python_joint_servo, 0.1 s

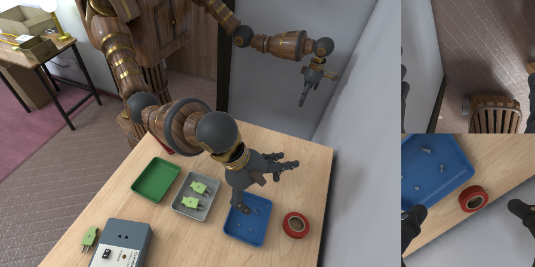R joints 56 29 63 36 -98 -79, 743 -448 900, 42 21 -88, 26 91 33, 87, tips 0 -54 145, 23 103 129, 0 50 146, -23 103 129. L joints 48 0 54 0 -102 90, 700 236 698, 0 0 -100, 0 -100 0, 126, tips 0 76 145, 23 -74 147, 0 -74 147, -23 -74 147. Torso joints 594. Camera 787 -751 1433, -38 54 -75, 84 54 -3
right.servo_j([0.975, 0.500, 1.101, 0.634, -1.717, -1.378])
right.gripper.move(0.087)
right.move_thumb(0.000, -0.054, 0.145)
right.move_index(0.023, 0.103, 0.129)
right.move_middle(0.000, 0.050, 0.146)
right.move_ring(-0.023, 0.103, 0.129)
left.servo_j([0.845, -0.002, 0.934, -0.001, -1.779, 1.570])
left.gripper.move(0.126)
left.move_thumb(0.000, 0.076, 0.145)
left.move_index(0.023, -0.074, 0.147)
left.move_middle(0.000, -0.074, 0.147)
left.move_ring(-0.023, -0.074, 0.147)
torso.move(0.594)

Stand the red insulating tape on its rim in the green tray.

right.servo_j([1.008, 0.437, 1.034, 0.487, -1.646, -1.536])
right.gripper.move(0.086)
right.move_thumb(0.000, -0.055, 0.145)
right.move_index(0.023, 0.105, 0.126)
right.move_ring(-0.023, 0.105, 0.126)
left.servo_j([0.845, -0.001, 0.935, -0.001, -1.780, 1.570])
